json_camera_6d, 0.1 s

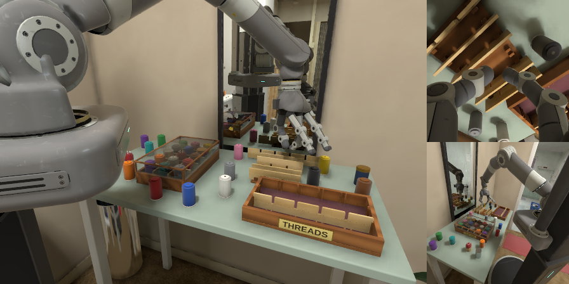R 253 6 793, 5 97 24, 40 20 -89, 11, tips 0 -18 175, 30 124 157, 0 16 178, -30 124 157. Base. Camera 375, -1 -95 -32
{"arm": {"position": [0.253, 0.006, 0.793], "rotation": [0.915, -0.139, 0.379, 0.401, 0.201, -0.894], "gripper": 0.011, "thumb": [0.000, -0.018, 0.175], "index": [0.030, 0.124, 0.157], "middle": [0.000, 0.016, 0.178], "ring": [-0.030, 0.124, 0.157]}, "base": [0.000, 0.000, 0.000]}

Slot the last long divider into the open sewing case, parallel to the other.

{"arm": {"position": [0.254, 0.001, 0.810], "rotation": [0.962, -0.098, 0.254, 0.270, 0.226, -0.936], "gripper": 0.011, "thumb": [0.000, -0.018, 0.175], "index": [0.030, 0.124, 0.157], "middle": [0.000, 0.016, 0.178], "ring": [-0.030, 0.125, 0.157]}, "base": [0.000, 0.000, 0.000]}
